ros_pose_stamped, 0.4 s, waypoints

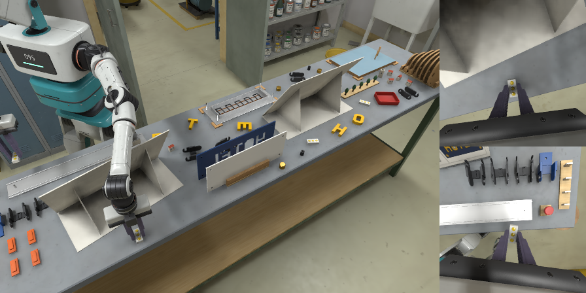R 425 54 113, 0 0 -100, 64 -77 0, 21. L 510 617 20, 0 0 -100, -70 71 0, 22. Base. Camera 876 1053 940, -65 -25 -71, -35 94 -1
right_pose: {position: {x: 0.4249, y: 0.0539, z: 0.1129}, orientation: {x: -0.940, y: -0.342, z: 0.000, w: 0.001}}
right_gripper: {position: 0.0209}
left_pose: {position: {x: 0.5104, y: 0.6174, z: 0.0205}, orientation: {x: 0.378, y: -0.926, z: 0.002, w: 0.001}}
left_gripper: {position: 0.0219}
base: {forward: 0.0000, left: 0.0000, turn_left: 0.000}

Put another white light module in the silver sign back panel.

right_gripper: {position: 0.0000}
left_pose: {position: {x: 0.5105, y: 0.6173, z: 0.0304}, orientation: {x: 0.378, y: -0.926, z: 0.002, w: 0.000}}
left_gripper: {position: 0.0002}
base: {forward: -0.0001, left: 0.0000, turn_left: 0.000}
